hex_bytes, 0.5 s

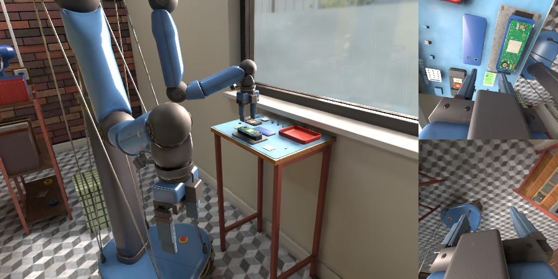R -78 384 451, 0 100 0, -38 0 -93, 94. L 154 428 1236, 0 100 1, -85 0 -52, 51. Base. Camera 495, -2 39 92, 100 6 0

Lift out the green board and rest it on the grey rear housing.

8008008008008008000009CF9F285C800800800760800800800
